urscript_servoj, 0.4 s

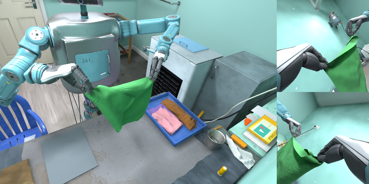R joints 49 42 -16 115 80 -49 -9, 524 -146 472, 49 59 -64, 40 50 76, 0, tips 15 38 125, 21 47 125, 2 47 126. L joints 119 61 -113 119 25 -12 86, 525 122 440, 43 -55 -72, -62 40 -67, 0, tips 12 -40 125, 21 -46 124, 6 -49 126. Torso joints 375. Base. Camera 945 -253 814, -62 46 -64, 53 84 9
servoj([0.8465, 0.7400, -0.2841, 2.0012, 1.4050, -0.8470, -0.1587]) # right
rq_move(255) # right
set_thumb([0.015, 0.038, 0.125]) # right
set_index([0.021, 0.047, 0.125]) # right
set_middle([0.002, 0.047, 0.126]) # right
servoj([2.0822, 1.0699, -1.9748, 2.0855, 0.4433, -0.2120, 1.4939]) # left
rq_move(255) # left
set_thumb([0.012, -0.040, 0.125]) # left
set_index([0.021, -0.046, 0.124]) # left
set_middle([0.006, -0.049, 0.126]) # left
set_torso([0.375])
set_base([0.000, 0.000, 0.0000])

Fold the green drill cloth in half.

servoj([0.7399, 0.7591, -0.2715, 2.0466, 1.3006, -0.7603, -0.0772]) # right
set_thumb([0.018, 0.066, 0.114]) # right
set_index([0.019, 0.032, 0.118]) # right
set_middle([0.005, 0.038, 0.121]) # right
servoj([2.3761, 0.9119, -2.1340, 2.0888, 0.6053, -0.4029, 1.3387]) # left
set_thumb([0.018, -0.067, 0.113]) # left
set_index([0.019, -0.031, 0.117]) # left
set_middle([0.005, -0.040, 0.121]) # left
set_torso([0.377])
